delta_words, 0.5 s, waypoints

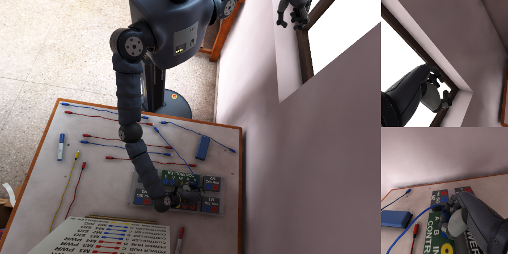R 182 990 87, 31 72 62, 90 -1 -44, 3, tips 19 34 106, 18 59 107, 6 45 63, -10 44 56, -22 42 51. L 411 457 547, 31 87 -39, -54 50 67, 12, tips 17 -28 106, 17 -66 108, 6 -43 74, -10 -40 66, -21 -39 60. Base. Camera 1044, 15 92 36, 99 -16 0

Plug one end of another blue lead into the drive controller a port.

R left 1 down 8 away 2 tipaway 0 close 3t500517490i504484490m500500499r500500499l501499501 L right 1 near 2 open 1t500500500i500500500m500500500r500500500l500500501 B500500500
